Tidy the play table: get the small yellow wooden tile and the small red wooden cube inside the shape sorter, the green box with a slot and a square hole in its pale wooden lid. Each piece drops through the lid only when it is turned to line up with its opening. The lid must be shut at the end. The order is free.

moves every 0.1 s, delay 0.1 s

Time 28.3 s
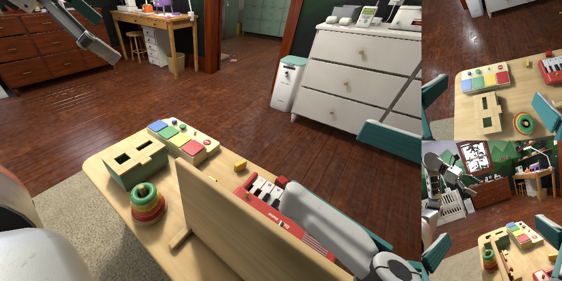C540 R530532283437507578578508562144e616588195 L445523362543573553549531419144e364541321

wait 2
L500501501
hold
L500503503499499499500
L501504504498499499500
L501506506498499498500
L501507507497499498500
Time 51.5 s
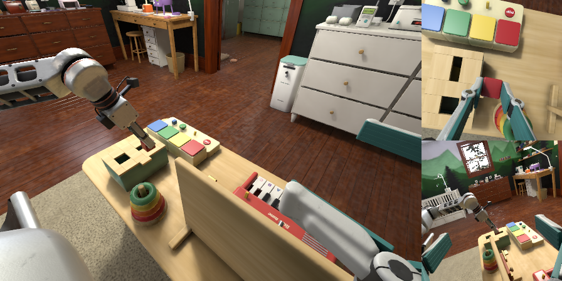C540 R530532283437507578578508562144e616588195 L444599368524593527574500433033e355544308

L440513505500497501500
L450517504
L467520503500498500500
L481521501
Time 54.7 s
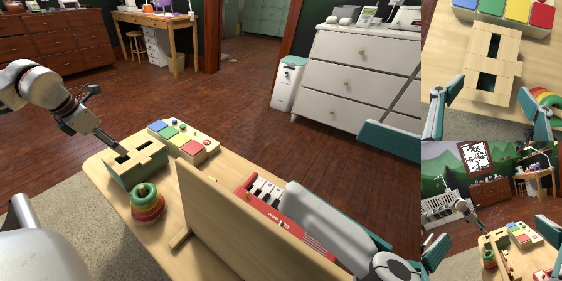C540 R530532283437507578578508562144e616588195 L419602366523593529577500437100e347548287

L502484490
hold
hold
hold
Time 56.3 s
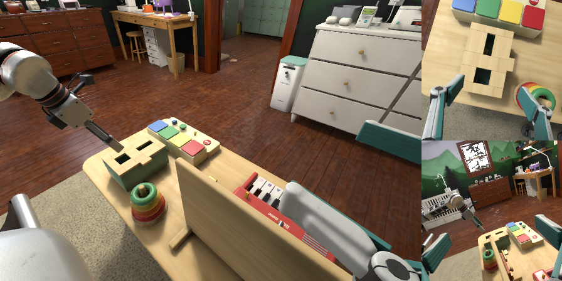C540 R530532283437507578578508562144e616589195 L420595363523593528577500437100e346547285

hold
hold
hold
hold
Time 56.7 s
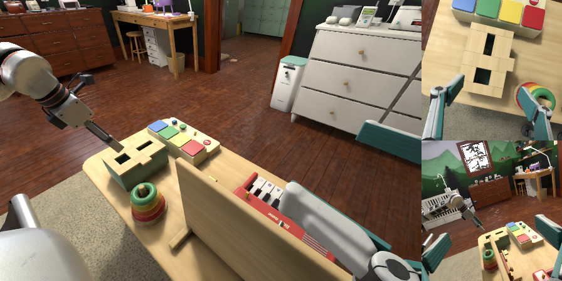C540 R530532283437507578578508562144e616589195 L420595363523593528577500437100e346547285

done
